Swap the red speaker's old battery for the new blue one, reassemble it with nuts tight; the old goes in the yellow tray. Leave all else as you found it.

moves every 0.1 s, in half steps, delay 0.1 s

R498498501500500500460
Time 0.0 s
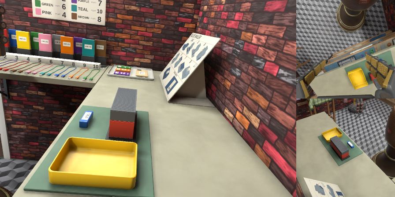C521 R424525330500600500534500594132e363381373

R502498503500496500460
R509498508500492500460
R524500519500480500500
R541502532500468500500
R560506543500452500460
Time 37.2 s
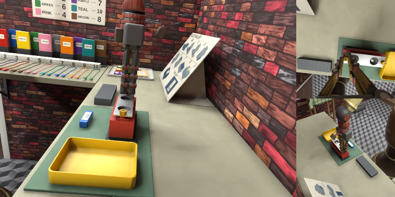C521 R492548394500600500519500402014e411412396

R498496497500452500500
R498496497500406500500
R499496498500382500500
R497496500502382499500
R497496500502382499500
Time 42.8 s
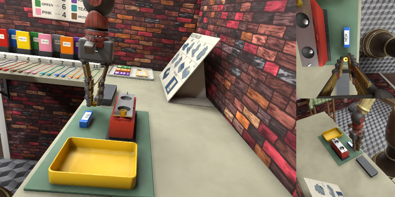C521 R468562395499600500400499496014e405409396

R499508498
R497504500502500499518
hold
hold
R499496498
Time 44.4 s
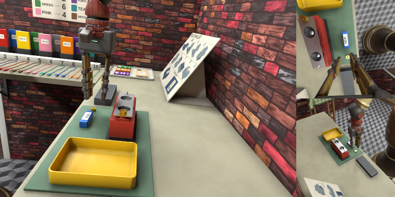C521 R470552391500600500401500512032e401404394

R554450419500580503500
R558464414500586503500
R558470411498586501500
R553476418499582498500
R548482424499574498500
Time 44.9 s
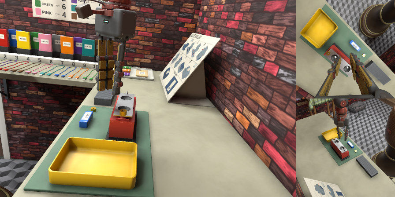C521 R484541371499600500431499572032e404405384

R533498445499556498500
R522512463499536498500
R508518484499518498500
R501514494
R497506500
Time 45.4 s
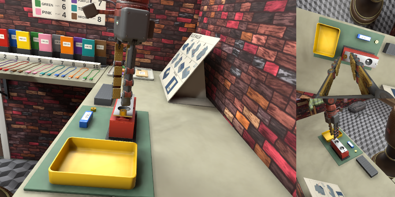C521 R493541358499600500468499595032e409411378

R496502501
hold
hold
hold
R498508497
R499520496
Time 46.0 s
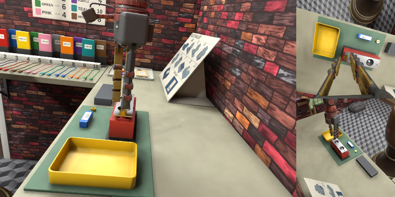C521 R493543358500600500469500595032e410412378

R499526496
R499522498500500500475
R497512500
hold
hold
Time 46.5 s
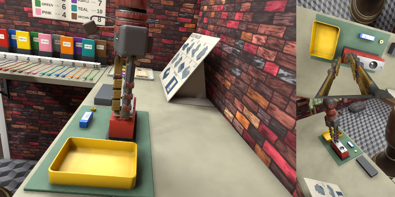C521 R493549358499600500469500595032e412415377

hold
hold
R498498497
hold
hold
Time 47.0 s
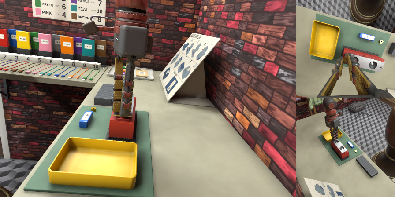C521 R493548358500600500468500595015e412415377

R496498498500456500500
R496498498500412500500
R496498498500390500500
R496498498500388500500
R496498498500386500500
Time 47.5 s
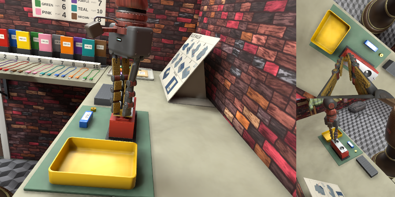C521 R493548358500600500428500570014e412415377

R496498498500386500500
R496498498500386500500
R496498498500386500500
R495498496500386500500
R495498496500388500500
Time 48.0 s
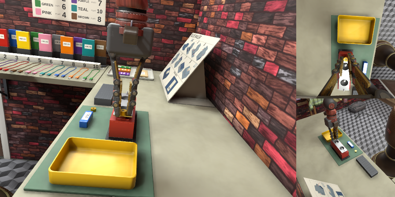C521 R494548358500600500402500478013e412415377

R495498496500388500500
R495498496500394500511
R495498496500430500500
R495498496500470500500
hold
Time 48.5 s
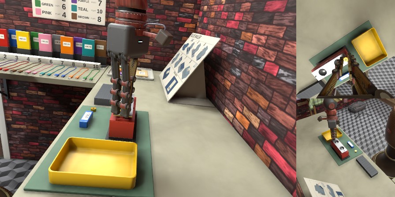C521 R493548358500600500454500411013e412415377

R496498495500508500500
R498496497500548500500
R498496501500590500500
R498496501500612500500
R497496500500618500500
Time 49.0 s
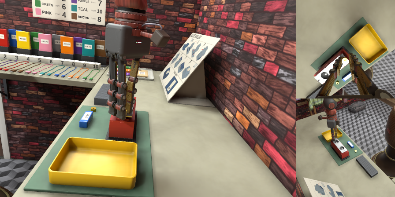C521 R493549357500600500431500428025e412415377

R498496497500618500500
R496496498500618500500
R497496500500618500500
R497496500500620500500
R497496500498620501500
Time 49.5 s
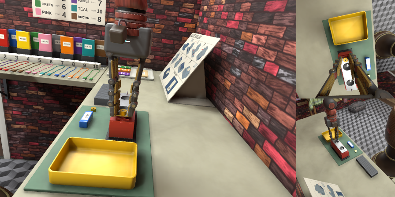C521 R493549357500600500403500523025e412415377

R497496500498618501500
R497496500500618500500
R497498500500618500500
R496498498500620500500
R497496500500618500500
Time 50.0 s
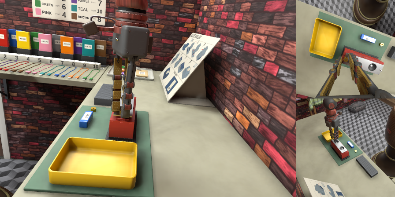C521 R493549358500600500471500596025e412415377

R497496500500618500500
R497496500500618500500
R496496498500620500500
R498496497500620500500
R497496500500618500500
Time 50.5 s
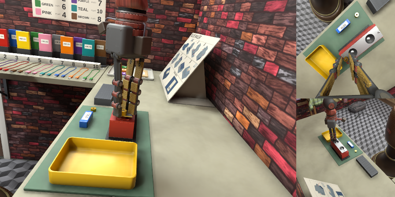C521 R493549358500600500569500573025e412415377

R497498500500618500500
R497496500500618500500
R497496500500618500500
R497496500500618500500
R497498500500620500500
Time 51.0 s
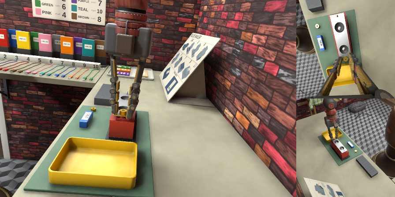C521 R493548358500600501597500477025e412415377

R497496500498620501500
R497496500498618501482
R497496500500618500500
R496496498499610498500
R498496497499572498500
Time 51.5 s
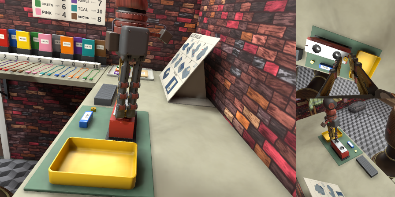C521 R493549358500600500529500404025e412415377

R499496498500530500500
hold
hold
hold
hold
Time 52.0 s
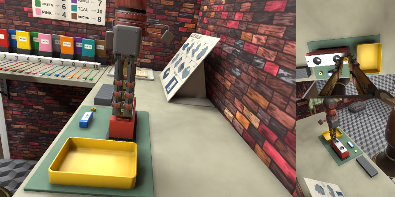C521 R493549358500600500496500400015e412415377

R498496497499452498500
R498496497499406498500
R498496497499382498500
R498496497500380500500
R498496497500378500500
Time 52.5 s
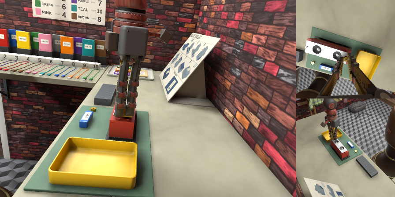C521 R493549358500600500546500411014e412415377

R498496497502378499500
R498496497502378499500
R498496497500380500500
R498496497500380500500
R498496497500380500500
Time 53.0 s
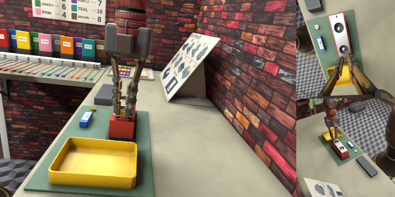C521 R493548358500600500600500496014e412415377

R496496498502380499500
R496496498502382499500
R497496500500382500500
R497496500500382500500
R496496498500380500500
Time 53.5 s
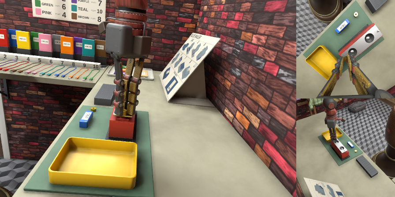C521 R493548358500600500553500585014e412415377

R496496498500380500500
R496496498500382500500
R496496498500382500500
R496496498501382502500
R496496498501380502500
